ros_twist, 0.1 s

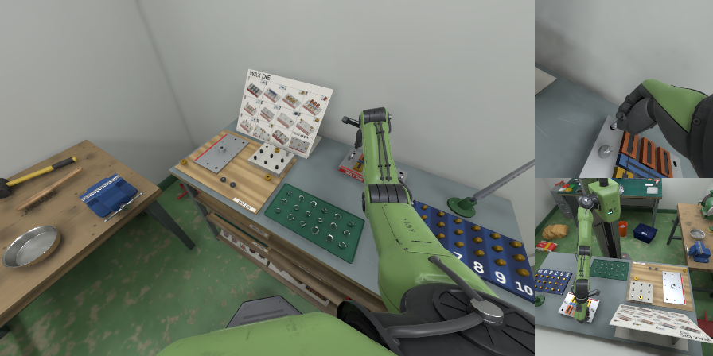R 669 -498 80, 4 -4 -100, 69 -73 6, 1, tips 15 38 124, 24 54 125, 6 56 125, -10 42 56. Base. Camera 126 -12 586, 63 -10 -77, -15 -99 0

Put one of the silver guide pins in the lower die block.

twist: {linear: {x: -0.003, y: 0.002, z: -0.006}, angular: {x: -0.31, y: -0.05, z: 0.31}}
gripper: {position: 0.001}
thumb: {thumb_x: 0.000, thumb_y: 0.000, thumb_z: 0.000}
index: {index_x: 0.000, index_y: 0.000, index_z: 0.000}
middle: {middle_x: 0.000, middle_y: 0.000, middle_z: 0.000}
ring: {ring_x: 0.000, ring_y: 0.000, ring_z: 0.000}
cmd_vel: {linear: {x: 0.000, y: 0.000}, angular: {z: 0.00}}
